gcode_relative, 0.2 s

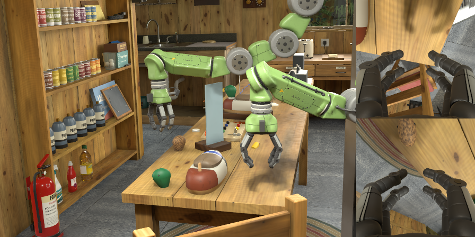R 573 -422 918, -1 3 -100, -24 97 3, 27, tips 19 -22 147, 18 21 147, -18 22 147, -18 -22 147. L 440 101 910, 2 1 -100, -89 45 -1, 43, tips 18 30 147, 18 -29 147, -18 -29 146, -18 30 147. Base. Camera 1131 1282 1375, -34 -91 -23, -93 35 -4

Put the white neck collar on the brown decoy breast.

T1 G91 G1 X-15.1 Y-39.2 Z-2.4 A-0.2 B-0.1 C-5.2 S26.9
T2 G91 G1 X0.0 Y-0.3 Z0.1 A0.0 B0.0 C0.0 S42.8
